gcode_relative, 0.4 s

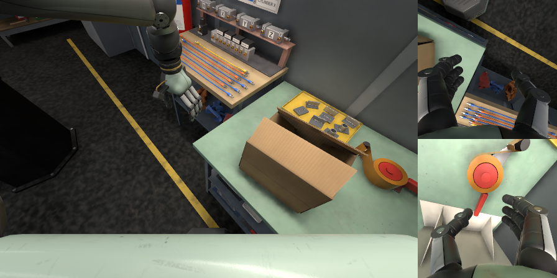R 355 -679 185, 4 -25 -97, 92 -36 13, 55, tips 0 -37 145, 23 35 147, 0 36 147, -23 35 147. L 543 94 207, -6 -5 -100, 47 88 -7, 92, tips 0 56 145, 23 -54 147, 0 -54 147, -23 -54 147. Base. Head 0 55. Camera 126 -2 622, 57 0 -82, 0 -100 0

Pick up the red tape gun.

T1 G91 G1 X-13.9 Y-36.9 Z-41.8 A3.1 B2.6 C-15.0 S55.6
T2 G91 G1 X0.0 Y0.0 Z0.0 A0.0 B0.0 C0.0 S93.6
